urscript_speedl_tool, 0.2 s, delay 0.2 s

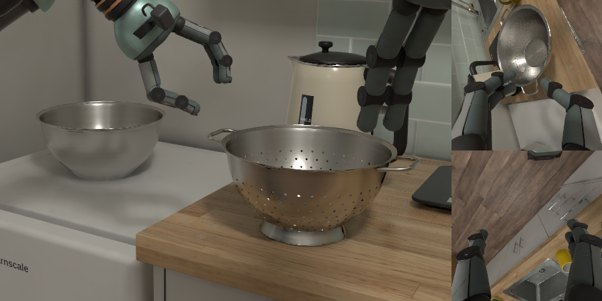R 144 109 444, 0 100 0, -26 0 96, 126, tips 0 -75 146, 12 74 147, -12 74 147. L -23 158 882, 68 72 14, -63 67 -38, 40, tips 0 32 145, 12 -25 146, -12 -25 146. Camera 1271, 1 27 96, 100 -2 0

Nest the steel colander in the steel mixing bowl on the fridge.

speedl(in_tool([0.000, 0.000, 0.000, 0.00, 0.00, 0.00]), a=5) # right
rq_move(0) # right
set_thumb([0.000, 0.000, 0.000]) # right
set_index([0.000, 0.000, 0.000]) # right
set_middle([0.000, 0.000, 0.000]) # right
speedl(in_tool([0.004, 0.064, 0.030, 0.17, 0.08, 0.46]), a=5) # left
rq_move(176) # left
set_thumb([0.000, 0.055, 0.017]) # left
set_index([0.000, -0.053, 0.011]) # left
set_middle([0.000, -0.053, 0.011]) # left
